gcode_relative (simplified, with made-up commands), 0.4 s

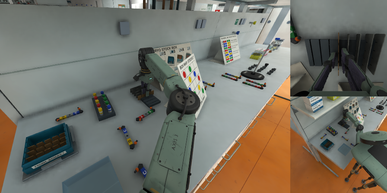R 824 -265 39, 0 0 -100, 97 23 0, 16. Base. Camera 238 -32 452, 76 -29 -57, -36 -93 0

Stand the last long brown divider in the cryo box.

G91 G1 X0.2 Y-0.1 Z0.5 A0.0 B0.0 C0.0 S0.0
